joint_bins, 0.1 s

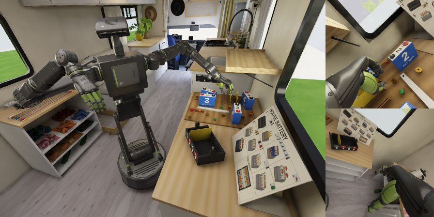R joints 87 63 -47 129 -91 95 -139, 380 -211 382, 0 -1 -100, 92 39 0, 96, tips 15 -12 123, 21 106 124, 4 106 125, -13 107 122, -28 104 102. L joints 63 110 -95 93 59 -13 45, 325 694 147, 21 12 -97, -83 -50 -24, 24, tips 15 -28 124, 24 -66 126, 6 -66 125, -10 -40 66, -22 -39 60. Torso joints 457. Base. Camera 1041 -168 726, -76 33 -56, 44 90 -7

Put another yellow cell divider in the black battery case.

128 128 128 128 128 128 128 255 128 128 128 128 128 128 128 128 128 128 128 128 128 128 128 121 128 129 117 138 134 126 63 128 128 128 128 128 128 128 128 128 128 128 128 128 128 128 128 128 128 128
